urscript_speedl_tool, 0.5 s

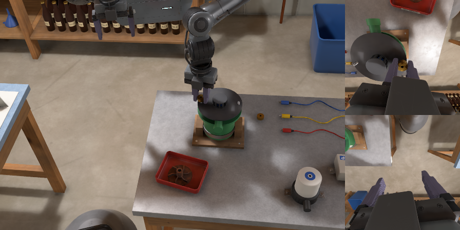R -231 816 1095, 0 100 0, -100 0 -7, 94. L 33 997 967, 0 100 0, -94 0 35, 24. Base. Camera 1973, -5 74 67, 100 6 0

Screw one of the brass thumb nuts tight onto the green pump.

speedl(in_tool([0.000, 0.000, 0.000, 0.00, 0.00, 0.00]), a=5) # right
rq_move(0) # right
speedl(in_tool([0.000, 0.000, 0.010, 0.00, 0.00, 0.03]), a=5) # left
rq_move(254) # left
set_base([0.000, 0.000, 0.000])
